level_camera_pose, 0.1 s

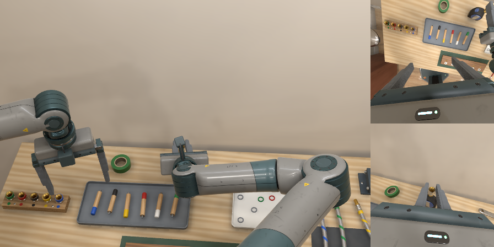R -93 1185 976, -10 49 86, 99 7 8, 24. L -336 1032 745, 0 100 0, 97 0 24, 128. Camera 1310, -5 74 67, 100 7 0
R477796494490549586599507508024 L416758436500600500597500524128

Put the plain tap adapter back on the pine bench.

R461796502487550586599503514019
